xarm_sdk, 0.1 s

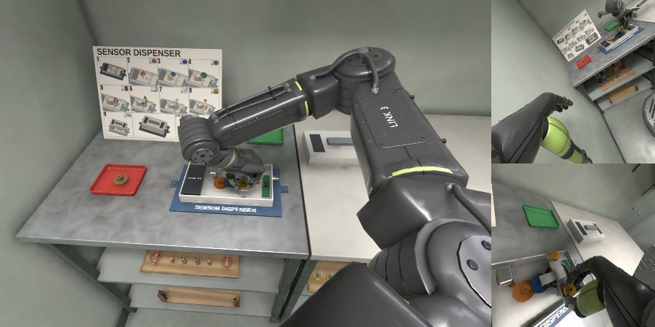R 411 -276 876, 1 1 -100, -6 -100 -1, 19, tips 15 30 124, 24 63 126, 6 64 125, -10 43 56, -22 42 51. L 267 415 1075, 0 0 -100, -85 53 0, 96, tips 15 12 123, 21 -106 124, 4 -106 125, -13 -107 122, -28 -104 102. Base. Head -36 45. Camera 86 -47 1344, 57 -41 -71, -59 -81 0
right.set_servo_cartesian([411.3, -276.4, 876.2, -179.6, -0.3, -3.3])
right.set_gripper_position(168)
right.move_thumb(14.7, 29.6, 124.0)
right.move_index(24.1, 63.3, 125.6)
right.move_middle(6.4, 63.8, 125.0)
right.move_ring(-9.8, 42.7, 55.9)
right.move_little(-22.0, 41.7, 50.8)
left.set_servo_cartesian([267.4, 414.7, 1074.9, 179.9, 0.0, -121.8])
left.set_gripper_position(850)
left.move_thumb(15.0, 12.0, 123.1)
left.move_index(21.1, -105.7, 124.2)
left.move_middle(4.0, -106.2, 125.3)
left.move_ring(-12.5, -106.9, 121.5)
left.move_little(-28.1, -104.4, 102.2)
base.move(0.0, 0.0, 0.0)
head.move(-36.0, 45.1)

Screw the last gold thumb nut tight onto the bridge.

right.set_servo_cartesian([411.3, -276.3, 875.7, -179.3, -0.6, 1.7])
right.set_gripper_position(171)
right.move_thumb(14.7, 28.6, 124.0)
right.move_index(24.1, 64.3, 125.6)
right.move_middle(6.4, 64.8, 125.0)
right.move_ring(-9.9, 42.1, 56.4)
right.move_little(-21.3, 40.8, 51.5)
left.set_servo_cartesian([267.6, 414.8, 1074.8, 179.9, -0.1, -121.8])
base.move(0.1, 0.0, 0.0)
head.move(-35.8, 45.1)
